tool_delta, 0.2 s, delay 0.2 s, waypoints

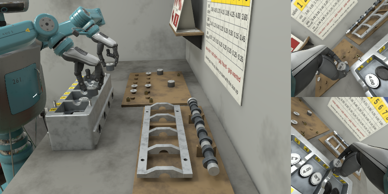R -186 269 769, 3 100 0, 100 -3 3, 17, tips 15 25 124, 16 69 125, 7 45 63. L -166 268 1060, 1 100 0, -100 1 7, 17, tips 15 -25 124, 16 -69 125, 7 -45 63. Base. Camera 430, -2 38 93, 100 4 0

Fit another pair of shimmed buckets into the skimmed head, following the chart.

R431451506501500506485t501512497i501487497m500500500 L576555505501500502485t501489497i500511497m500500500 B500500500
